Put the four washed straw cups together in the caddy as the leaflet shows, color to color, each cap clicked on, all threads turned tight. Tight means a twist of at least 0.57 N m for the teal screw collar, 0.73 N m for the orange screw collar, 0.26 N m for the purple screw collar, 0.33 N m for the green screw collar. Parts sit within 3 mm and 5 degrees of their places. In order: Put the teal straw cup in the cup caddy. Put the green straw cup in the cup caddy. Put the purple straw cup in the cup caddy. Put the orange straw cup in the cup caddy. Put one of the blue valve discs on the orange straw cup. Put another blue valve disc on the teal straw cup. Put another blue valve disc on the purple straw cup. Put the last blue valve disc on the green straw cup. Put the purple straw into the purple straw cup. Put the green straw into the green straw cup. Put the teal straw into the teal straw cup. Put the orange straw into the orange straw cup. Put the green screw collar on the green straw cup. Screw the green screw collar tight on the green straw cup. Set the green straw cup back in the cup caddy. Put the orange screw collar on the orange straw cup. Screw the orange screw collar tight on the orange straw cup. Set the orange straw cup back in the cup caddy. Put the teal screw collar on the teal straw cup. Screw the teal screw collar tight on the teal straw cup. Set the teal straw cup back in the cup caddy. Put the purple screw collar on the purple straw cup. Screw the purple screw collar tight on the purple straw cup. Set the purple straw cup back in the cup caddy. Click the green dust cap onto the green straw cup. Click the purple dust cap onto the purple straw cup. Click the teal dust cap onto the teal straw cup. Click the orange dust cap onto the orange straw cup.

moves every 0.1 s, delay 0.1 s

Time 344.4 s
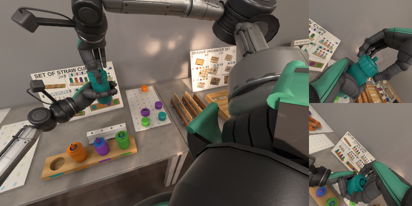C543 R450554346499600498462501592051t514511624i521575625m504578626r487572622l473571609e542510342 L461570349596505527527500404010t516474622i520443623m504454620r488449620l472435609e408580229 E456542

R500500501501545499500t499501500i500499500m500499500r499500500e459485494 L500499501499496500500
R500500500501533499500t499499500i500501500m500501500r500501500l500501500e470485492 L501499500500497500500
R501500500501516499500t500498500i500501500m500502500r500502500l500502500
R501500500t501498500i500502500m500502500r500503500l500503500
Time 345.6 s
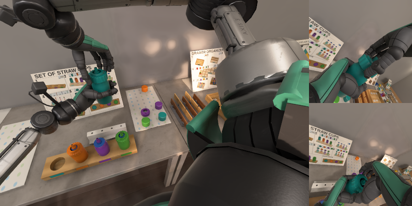C543 R451554346500600499519501598066t515506624i522587625m504587626r488588622l473587609e529505340 L461570349594505533533499406010t516473622i521442623m504455619r488449620l472435609e406578228 E456542

R501500497498488501500l499501500 L500500500500502500500t500474492r499501500
R501500498499475502500l500502500 L501500499500504500500
R502499498500463502500e535509504 L501500499500506500500
R503499498500455502500l500501500 L501499499500507500500
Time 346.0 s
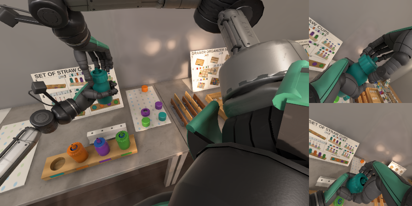C543 R451555345499600497485503599066t515506624i522587625m504587626r488588622l473590609e539507341 L461570349596505527528499404010t516473622i521442623m504455619r487449620l472435609e408580230 E456542

R503499497500451502500 L501499498500508500500
R503500498500451503500 L501499498500508500500
R503500499500451503500e537522498 L500500499500508500500
R503500499500451503500 L500500499500508500500
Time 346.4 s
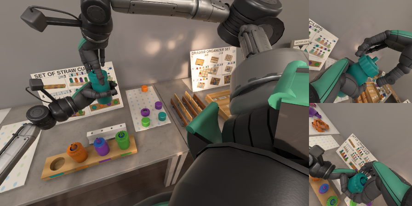C543 R452555344499600496422502563066t515506624i522587625m504588626r488588622l472590609e556517341 L461570348599505516516499401010t516473622i521442623m504455619r487449620l472435609e411580233 E456542

R503499500500450503500 L500499498500508499500
R503500501500450503500 L500499498500508500500
R502500501499451503500 L500500498500508500500
R502500502499451502500e487504505 L500499498500508500500
